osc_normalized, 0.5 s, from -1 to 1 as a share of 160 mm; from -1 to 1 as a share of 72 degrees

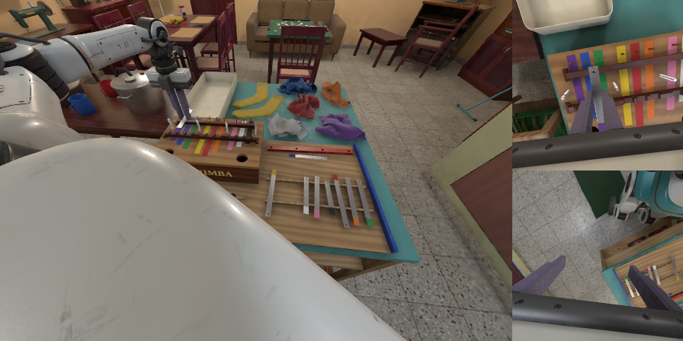R 303 -319 496, 0 0 -100, 0 100 0, 128. L 372 646 192, 0 -1 -100, 58 -82 1, 17. Base. Head 42 52. Camera 126 50 582, 46 41 -78, 67 -74 0

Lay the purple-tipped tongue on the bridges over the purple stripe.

[0.000, 0.000, 0.000, 0.000, 0.000, 0.000, -1.00, -0.058, 0.298, -0.146, 0.001, 0.001, 0.016, 1.00, 0.000, 0.000, 0.000, 0.000, 0.000]
